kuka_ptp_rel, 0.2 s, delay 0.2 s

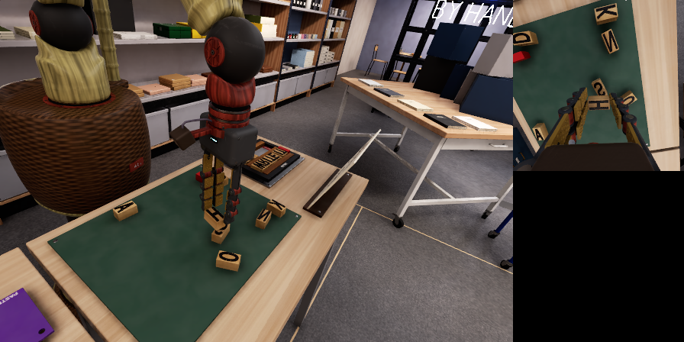R joints 21 22 31 83 -1 46 -82, 594 -214 82, -3 0 -100, 89 -46 -3, 41. Torso joints 255. Base. Camera 745 -567 411, -21 82 -53, 94 32 12

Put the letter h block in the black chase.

PTP_REL {A1 -5.09, A2 -1.72, A3 0.66, A4 2.14, A5 0.32, A6 -0.43, A7 3.21}
GRIP(37.3)
